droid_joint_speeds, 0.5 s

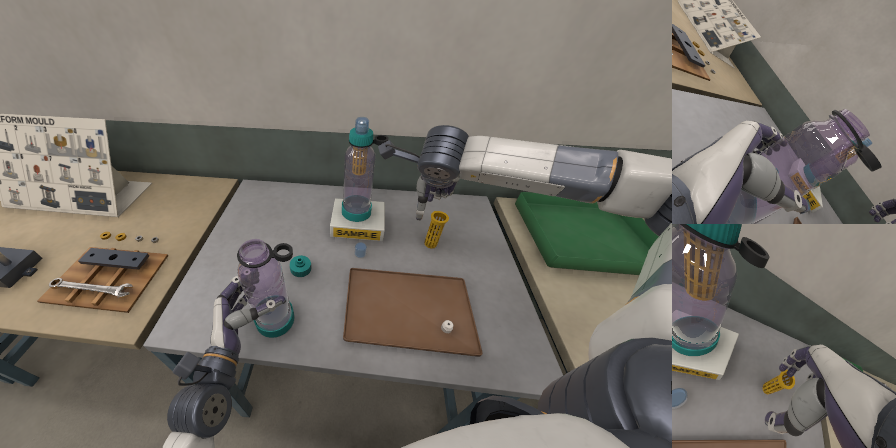R joints 91 77 -97 113 -129 84 -89, 512 -446 191, 0 0 -100, 64 -77 0, 62, tips 15 9 124, 24 85 126, 6 85 125, -10 40 66, -21 40 59. L joints -8 7 -27 110 34 -10 59, 486 -39 136, 34 -94 3, -94 -34 -1, 77, tips 16 3 126, 22 -89 127, 4 -89 126, -12 -90 122, -27 -89 109. Torso joints 716. Base. Head -25 44. Camera 124 -35 632, 65 -30 -69, -42 -91 0

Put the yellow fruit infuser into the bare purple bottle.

[-0.16, 0.02, -0.02, -0.40, -0.06, -0.22, 0.00, 0.36, 0.000, 0.000, 0.000, 0.000, 0.000, 0.000, 0.000, 0.000, 0.000, 0.000, 0.000, 0.000, 0.000, 0.000, 0.000, 0.00, 0.00, 0.00, 0.00, 0.00, 0.00, 0.00, 0.35, 0.000, 0.000, 0.000, 0.000, 0.000, 0.000, 0.000, 0.000, 0.000, 0.000, 0.000, 0.000, 0.000, 0.000, 0.000, 0.000, 0.000, 0.000, 0.000, 0.00, 0.00]
